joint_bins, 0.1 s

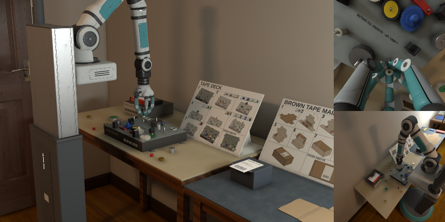R joints -2 39 135 1 6 -70, 392 12 910, 0 0 -100, 33 95 0, 11, tips 0 -14 146, 12 -5 146, 8 10 147, -8 11 146, -12 -4 146. Torso joints 843. Base. Camera -816 -1682 1484, 60 75 -26, 78 -63 0

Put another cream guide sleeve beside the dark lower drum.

128 130 127 128 127 128 0 128 128 128 128 128 128 128 128 128 128 128 128 128 128 128 128 128 128 128
